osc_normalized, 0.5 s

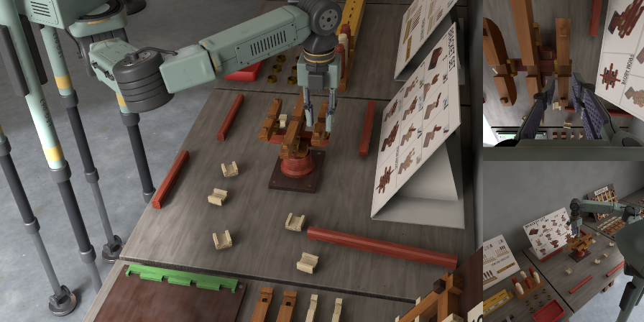R 737 97 174, 0 0 -100, 96 29 0, 30. Base. Camera 1242 -910 939, -46 64 -61, 84 53 -8

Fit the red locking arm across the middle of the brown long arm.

[0.203, 0.511, -0.072, 0.000, 0.000, 0.012, 0.45, 0.000, 0.000, 0.000]
